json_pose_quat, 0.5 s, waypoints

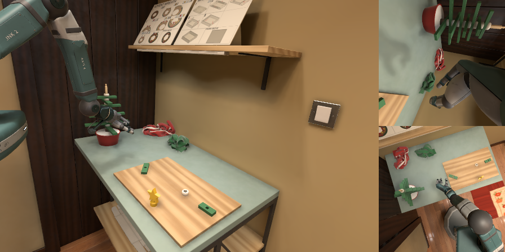R 503 318 178, 80 -7 -60, 9 100 0, 20, tips 15 14 124, 16 54 126, 7 44 74. Base. Camera 413 -659 520, 35 88 -30, 93 -35 8
{"arm": {"position": [0.503, 0.318, 0.178], "rotation": [0.447, 0.039, 0.893, -0.020], "gripper": 0.020, "thumb": [0.015, 0.014, 0.124], "index": [0.016, 0.054, 0.126], "middle": [0.007, 0.044, 0.074]}, "base": [0.000, 0.000, 0.000]}

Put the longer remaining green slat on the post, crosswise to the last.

{"arm": {"position": [0.514, 0.283, 0.138], "rotation": [0.220, 0.228, 0.947, -0.052], "gripper": 0.024, "thumb": [0.015, 0.020, 0.124], "index": [0.015, 0.073, 0.126]}}
